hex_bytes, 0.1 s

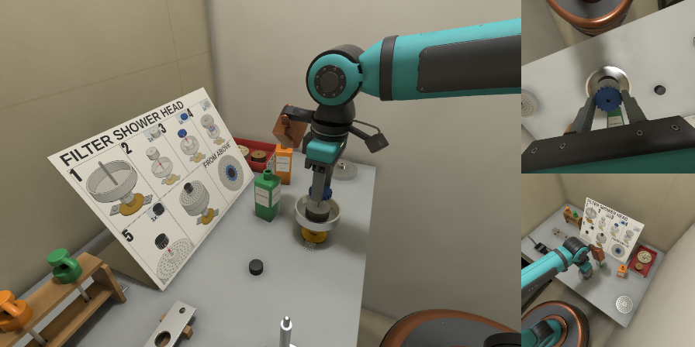R 123 321 423, 0 100 0, -49 0 -87, 47. Camera 458, -1 56 83, 100 1 0

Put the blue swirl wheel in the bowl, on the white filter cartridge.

8008038418008008009FF
